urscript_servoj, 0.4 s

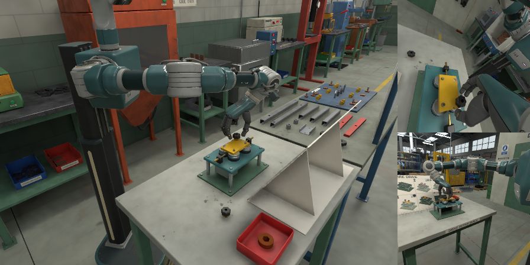R joints 96 12 -105 60 118 -114 -155, 541 -57 140, -1 1 -100, -92 -38 0, 37, tips 15 21 124, 24 72 126, 6 72 125, -10 41 66, -22 39 60. Torso joints 716. Base. Camera 584 -860 566, -20 86 -46, 98 21 -3
servoj([1.6720, 0.2129, -1.8413, 1.0467, 2.0569, -1.9946, -2.6980])
rq_move(157)
set_thumb([0.015, 0.021, 0.124])
set_index([0.024, 0.072, 0.126])
set_middle([0.006, 0.072, 0.125])
set_ring([-0.010, 0.041, 0.066])
set_little([-0.022, 0.039, 0.060])
set_torso([0.716])
set_base([0.000, 0.000, 0.0000])

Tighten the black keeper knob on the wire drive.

servoj([1.7076, 0.1905, -1.8870, 1.1367, 1.9277, -2.0059, -2.9738])
rq_move(156)
set_thumb([0.015, 0.020, 0.124])
set_middle([0.006, 0.073, 0.125])
set_little([-0.021, 0.039, 0.060])
set_base([0.000, 0.000, -0.0004])
